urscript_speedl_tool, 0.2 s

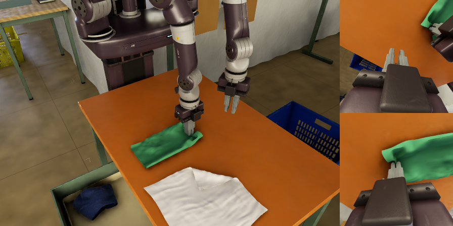R 52 667 739, 1 100 0, -82 0 -58, 2. L 197 568 743, 0 100 0, -89 0 46, 15. Base. Camera 1481, -2 62 79, 100 3 0

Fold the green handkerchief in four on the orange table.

speedl(in_tool([0.000, 0.000, 0.000, 0.02, 0.01, 0.00]), a=5) # right
rq_move(209) # right
speedl(in_tool([0.000, 0.000, 0.000, 0.00, 0.00, 0.00]), a=5) # left
rq_move(214) # left
set_base([0.000, 0.000, 0.00])
